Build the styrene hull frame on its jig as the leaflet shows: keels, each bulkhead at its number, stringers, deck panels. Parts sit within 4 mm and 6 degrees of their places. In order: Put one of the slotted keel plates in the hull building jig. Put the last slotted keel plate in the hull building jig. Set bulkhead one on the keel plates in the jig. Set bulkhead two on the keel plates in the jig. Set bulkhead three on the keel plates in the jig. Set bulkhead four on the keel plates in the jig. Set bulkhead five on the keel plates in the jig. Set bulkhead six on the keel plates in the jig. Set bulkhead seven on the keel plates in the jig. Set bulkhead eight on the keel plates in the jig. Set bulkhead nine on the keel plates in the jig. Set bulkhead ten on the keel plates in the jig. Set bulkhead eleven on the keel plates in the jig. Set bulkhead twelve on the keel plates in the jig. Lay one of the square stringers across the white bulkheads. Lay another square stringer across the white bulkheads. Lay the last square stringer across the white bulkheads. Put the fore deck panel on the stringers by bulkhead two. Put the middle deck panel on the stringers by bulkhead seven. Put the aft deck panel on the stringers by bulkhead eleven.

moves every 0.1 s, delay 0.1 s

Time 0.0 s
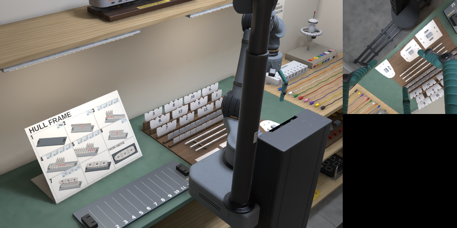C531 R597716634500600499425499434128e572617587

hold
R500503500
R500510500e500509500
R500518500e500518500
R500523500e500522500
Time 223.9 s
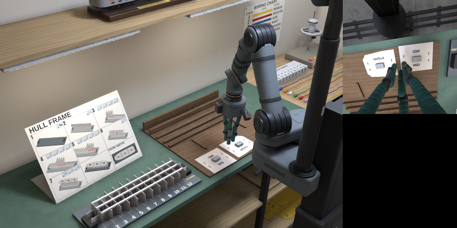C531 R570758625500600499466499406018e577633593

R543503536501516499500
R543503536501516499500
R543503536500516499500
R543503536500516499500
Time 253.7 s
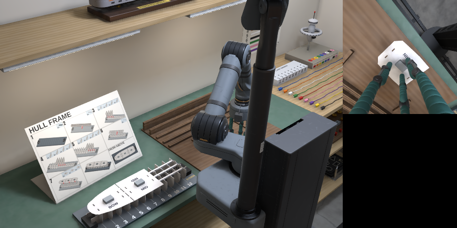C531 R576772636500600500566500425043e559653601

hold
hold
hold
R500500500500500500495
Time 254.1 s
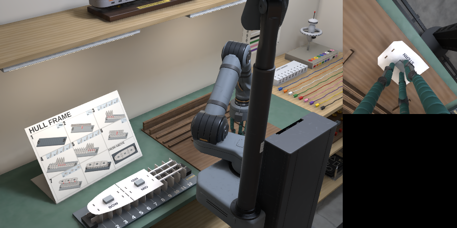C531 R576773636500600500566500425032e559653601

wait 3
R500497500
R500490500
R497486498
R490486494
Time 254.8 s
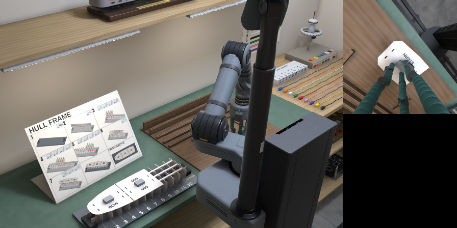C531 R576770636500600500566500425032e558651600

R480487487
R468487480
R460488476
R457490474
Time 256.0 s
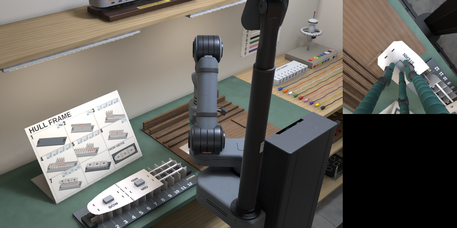C531 R528755606501600500566500425032e527634567

R455493473e481498470
R455494473e482498473
R458495474500500502500e485497477
R463496477
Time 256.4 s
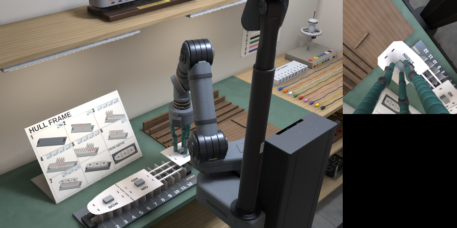C531 R508752594501600500566500425032e519634555

R468498480
R472500484
R479502488
R486505492
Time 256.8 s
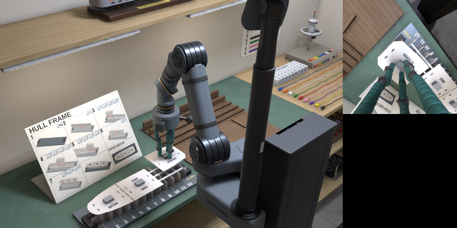C531 R494752585500600501566500424032e514634550

R493505496
R497502498
hold
R500500500
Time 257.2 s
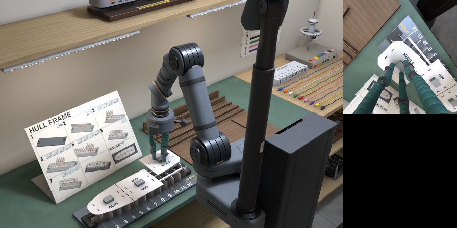C531 R492753584500600500566501425032e513634550

hold
hold
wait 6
R506500493
R511501486499501499500
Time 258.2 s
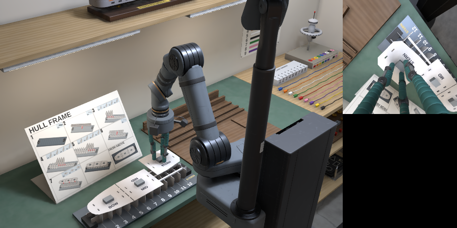C531 R493753583500600500566500425032e514634549

R513501483
R513502484499502499500
R509504489
R506506493
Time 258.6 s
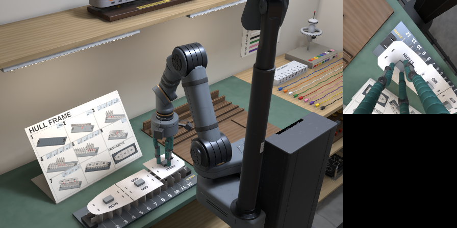C531 R498754577500600500564499423032e516633546

R502505497
hold
hold
hold
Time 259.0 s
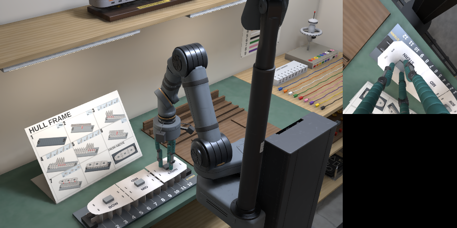C531 R499756575501600499564499423032e516633546

R500501500
R500503500
R500504500
R500503500
R500503500
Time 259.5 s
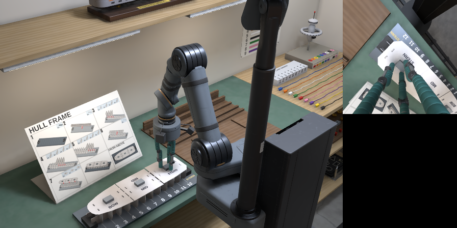C531 R499757576501600499564499423032e515634547

R500503500
R500502500
hold
hold
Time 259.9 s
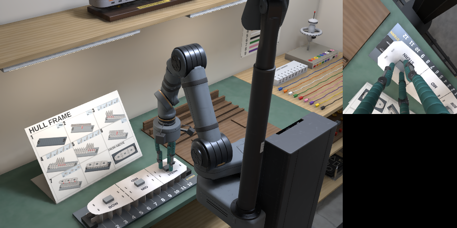C531 R499757575501600499564499423032e515634547

R500501500500500500540
R500501500500500500540
R500500500500500499540
R500498500500500499540
R500492500500500500540
R500484500500500500540
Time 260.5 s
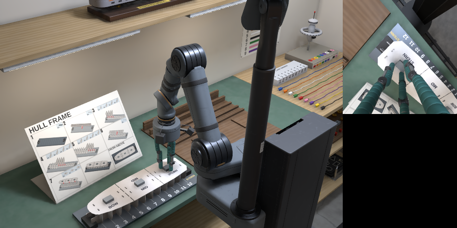C531 R499756575501600499564499423037e515633546

R501475499500500500540
R503468496500500500540
R510467489499500500540
R517469481499500500540
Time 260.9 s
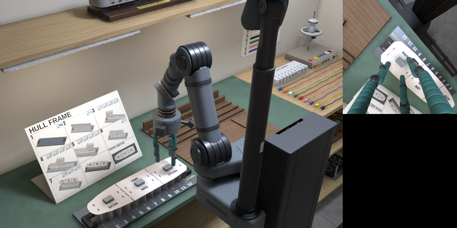C531 R500745574501600500564499423066e522628537

R519475478500500500540
R517482480500500499540
R512489485499500499540
R508494491
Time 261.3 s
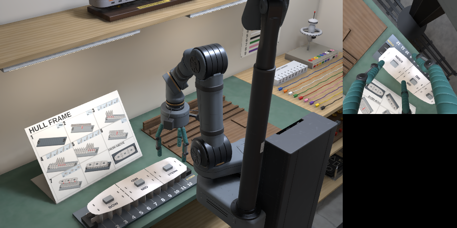C531 R507735566501600500564500423102e530625524

R505498496
hold
hold
hold
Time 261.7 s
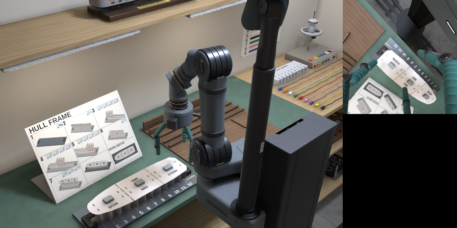C531 R509734564501600499564499423128e531625522

hold
hold
hold
hold
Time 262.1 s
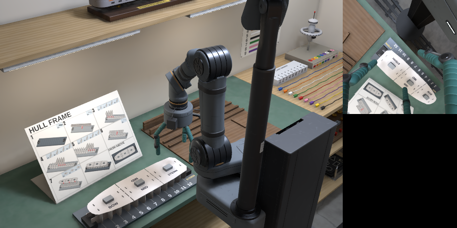C531 R509734564501600499564499423128e531625523

hold
hold
hold
hold
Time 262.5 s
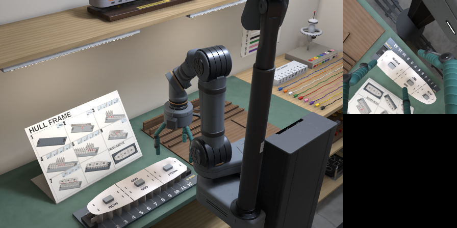C531 R509734564501600499564499423128e531625523

hold
hold
hold
hold
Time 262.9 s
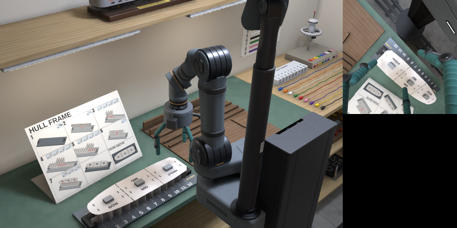C531 R509734564501600499564499423128e531625523

done
